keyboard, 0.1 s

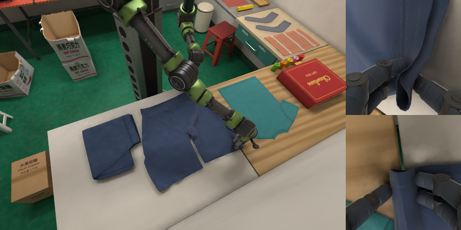R 418 845 309, 5 99 -11, -92 0 -38, 25, tips 0 -21 145, 12 21 146, -12 21 146. L 161 839 651, 8 75 -66, -33 64 69, 0, tips 0 6 146, 12 -4 147, -12 -6 148. Base. Camera 865, 4 87 50, 100 -5 0

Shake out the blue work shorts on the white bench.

R> z15 thumb 0 -2 0 index 0 2 0 middle 0 2 0
